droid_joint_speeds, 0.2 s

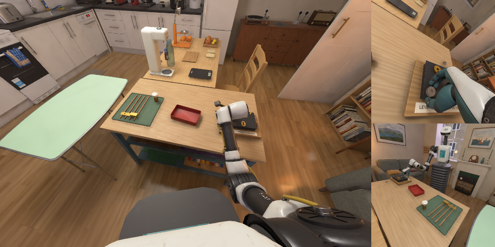R joints 22 10 94 -12 -83 37, 534 -350 839, 1 1 -100, 78 -63 0, 32, tips 15 23 124, 23 71 126, 6 70 125, -10 40 66, -22 39 59. Torso joints 331. Base. Head -8 49. Camera 90 -14 1425, 61 -9 -78, -13 -99 0

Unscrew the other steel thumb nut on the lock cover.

[0.51, -0.37, -0.90, -1.16, -0.69, 1.93, 0.66, 0.000, 0.000, 0.000, 0.000, 0.000, 0.000, 0.000, 0.000, 0.000, 0.000, 0.000, 0.000, 0.000, 0.000, 0.000, 0.000, 0.000, 0.000, 0.00, 0.00, 0.00]
